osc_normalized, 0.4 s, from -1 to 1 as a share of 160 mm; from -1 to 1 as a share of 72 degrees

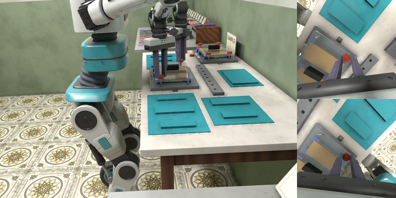R 287 -106 67, 0 0 -100, -84 -55 0, 27. L 406 146 67, 0 0 -100, 70 72 0, 28. Base. Camera 247 -1225 437, -2 92 -40, 100 0 -5

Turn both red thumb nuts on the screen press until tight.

[0.000, 0.000, 0.000, 0.000, 0.000, 0.003, 0.39, 0.000, 0.000, 0.000, 0.000, 0.000, -0.003, 0.39, 0.000, 0.000, 0.000]
